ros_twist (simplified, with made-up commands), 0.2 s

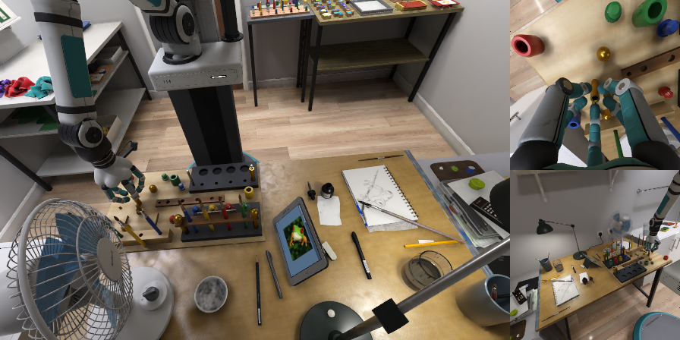R 502 -173 74, 0 0 -100, 98 20 0, 27, tips 0 -21 147, 20 -7 146, 13 18 146, -13 18 147, -21 -7 147. Base. Camera 964 244 668, -65 -2 -76, 6 100 -7

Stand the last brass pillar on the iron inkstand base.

twist: {linear: {x: 0.001, y: -0.001, z: -0.044}, angular: {x: 0.00, y: 0.01, z: 0.01}}
gripper: {position: 0.027}
thumb: {thumb_x: 0.000, thumb_y: 0.000, thumb_z: 0.000}
index: {index_x: 0.000, index_y: 0.000, index_z: 0.000}
middle: {middle_x: 0.000, middle_y: 0.000, middle_z: 0.000}
ring: {ring_x: 0.000, ring_y: 0.000, ring_z: 0.000}
little: {little_x: 0.000, little_y: 0.000, little_z: 0.000}
cmd_vel: {linear: {x: 0.000, y: 0.000}, angular: {z: 0.00}}
